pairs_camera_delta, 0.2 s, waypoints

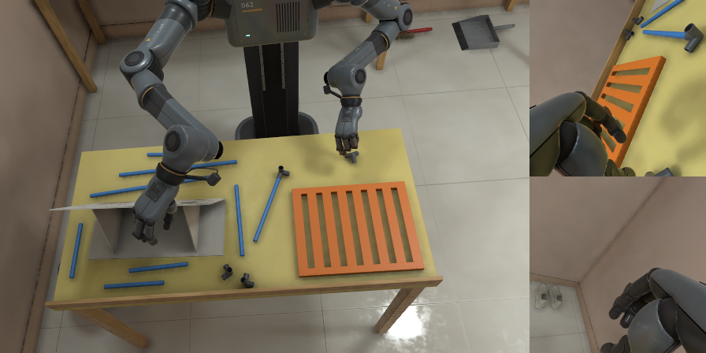R -240 124 1012, -11 66 74, -61 54 -58, 29, tips 17 24 123, 26 70 125, 6 69 124, -13 40 67. L 267 -92 1411, 32 68 66, 39 -73 57, 17, tips 17 -23 123, 26 -69 124, 6 -44 75, -13 -40 67. Base. Camera 2051, -6 -50 -86

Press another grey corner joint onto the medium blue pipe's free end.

R: position x=+0 y=+0 z=+0 thumb thumb_x=+0 thumb_y=+0 thumb_z=+0 index index_x=+0 index_y=+0 index_z=+0 middle middle_x=+0 middle_y=+0 middle_z=+0 ring ring_x=+0 ring_y=+0 ring_z=+0 | L: position x=-6 y=-23 z=+19 rotation rx=-2.8 ry=+3.0 rz=-4.4 grip=+1 thumb thumb_x=+0 thumb_y=+0 thumb_z=+0 index index_x=+0 index_y=-1 index_z=+0 middle middle_x=+0 middle_y=+0 middle_z=+0 ring ring_x=+0 ring_y=-1 ring_z=+0 | base forward=+0 left=+0 turn_left=+0.0
